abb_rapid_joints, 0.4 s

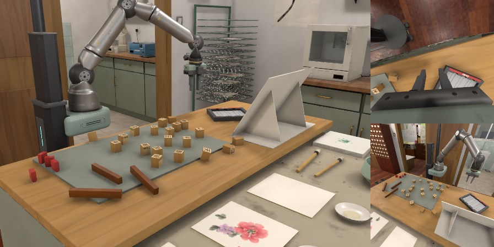R joints 18 32 -25 94 16 58 53, 479 -318 133, 0 1 -100, 98 -18 0, 32. Torso joints 511. Base. Camera -757 -1398 468, 70 65 -30, 68 -73 1
MoveAbsJ [17.9,31.9,-25.1,93.6,15.6,58.4,52.6], vmax, fine, tool0;
g_MoveTo 31.9;
Set_torso [510.9];
Set_base [0.0,0.0,0.0];

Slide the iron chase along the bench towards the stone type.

MoveAbsJ [24.9,44.6,-28.8,80.5,22.7,60.6,66.3], vmax, fine, tool0;
